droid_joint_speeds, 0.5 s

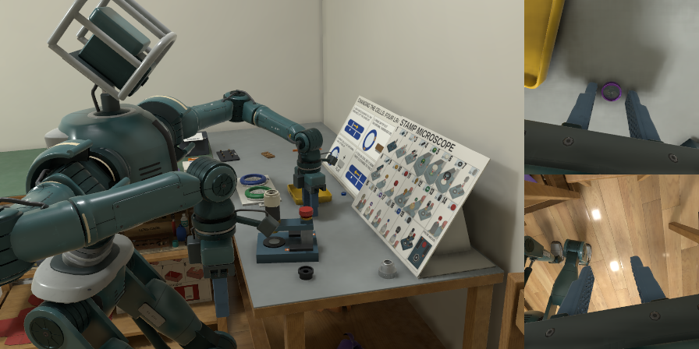R joints 131 76 -121 126 -78 92 29, 342 -321 149, -1 -1 -100, 31 -95 1, 47. L joints 90 69 -102 108 -94 78 -110, 419 345 19, 0 0 -100, 52 -85 0, 37. Torso joints 297. Base. Camera 566 -1007 616, -19 92 -33, 98 19 -5

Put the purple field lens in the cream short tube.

[0.00, 0.00, 0.00, 0.00, 0.00, 0.00, 0.00, 0.57, -0.01, 0.00, 0.00, 0.00, -0.01, -0.01, 0.00, 0.82, 0.000, 0.000, 0.000, 0.000]
